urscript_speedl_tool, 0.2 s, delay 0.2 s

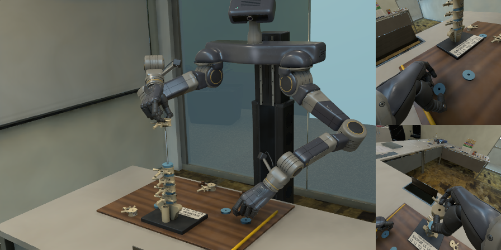R -95 406 1521, 36 90 -23, -43 -6 -90, 17, tips 16 25 107, 17 67 108, 6 45 63, -10 43 56, -22 41 51. L 157 741 1491, -23 91 36, 85 0 53, 29, tips 16 -16 107, 16 -77 108, 6 -43 74, -10 -40 66, -22 -39 60. Base. Camera 780, -2 27 96, 100 6 0

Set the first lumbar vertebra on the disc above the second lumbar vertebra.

speedl(in_tool([0.000, 0.000, 0.000, 0.00, 0.00, 0.00]), a=5) # right
rq_move(251) # right
set_thumb([0.000, 0.000, 0.000]) # right
set_index([0.000, 0.000, 0.000]) # right
set_middle([0.000, 0.000, 0.000]) # right
set_ring([0.000, 0.000, 0.000]) # right
set_little([0.000, 0.000, 0.000]) # right
speedl(in_tool([-0.001, 0.003, 0.001, 0.00, 0.00, 0.00]), a=5) # left
rq_move(178) # left
set_thumb([0.000, 0.000, 0.000]) # left
set_index([0.000, 0.000, 0.000]) # left
set_middle([0.000, 0.000, 0.000]) # left
set_ring([0.000, 0.000, 0.000]) # left
set_little([0.000, 0.000, 0.000]) # left
set_base([0.000, 0.000, 0.00])
